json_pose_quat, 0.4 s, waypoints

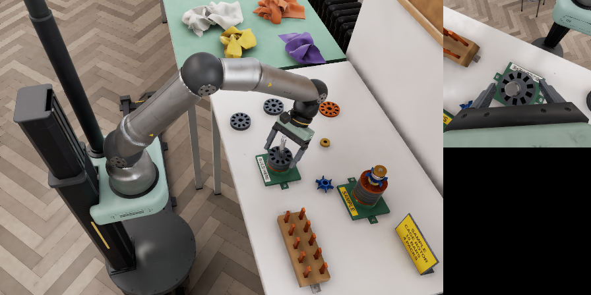R 507 -91 76, -43 -26 -87, -52 86 0, 92. Base. Camera 176 -701 976, 14 60 -79, 97 -23 0
{"arm": {"position": [0.507, -0.091, 0.076], "rotation": [0.250, 0.258, -0.931, 0.071], "gripper": 0.092}, "base": [0.000, 0.000, 0.000]}

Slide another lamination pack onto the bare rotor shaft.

{"arm": {"position": [0.507, -0.091, 0.094]}}
